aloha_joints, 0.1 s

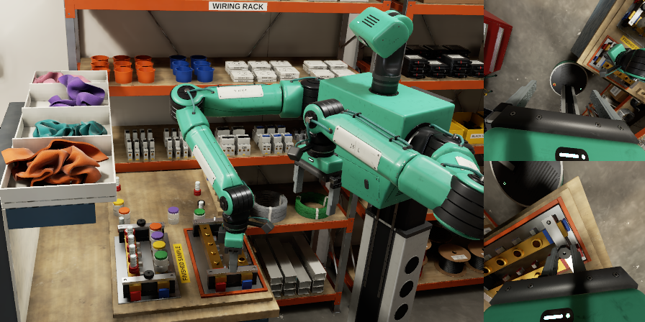R joints 89 26 -116 112 -100 66 -54, 471 -71 94, -1 0 -100, 62 79 0, 25. L joints 106 43 -82 129 110 -97 88, 400 142 395, 0 0 -100, 0 -100 0, 110. Torso joints 770. Base. Camera 1224 999 1039, -52 -74 -43, -83 55 6
[1.844, 0.748, -1.440, 2.254, 1.927, -1.685, 1.540, 1.00, 1.560, 0.449, -2.023, 1.947, -1.752, 1.150, -0.942, 0.23, 0.770, 0.000, 0.000, 0.000]

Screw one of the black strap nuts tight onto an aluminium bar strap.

[1.845, 0.747, -1.440, 2.254, 1.927, -1.685, 1.541, 1.00, 1.531, 0.462, -1.987, 1.949, -1.772, 1.189, -0.475, 0.00, 0.770, 0.000, 0.000, 0.000]
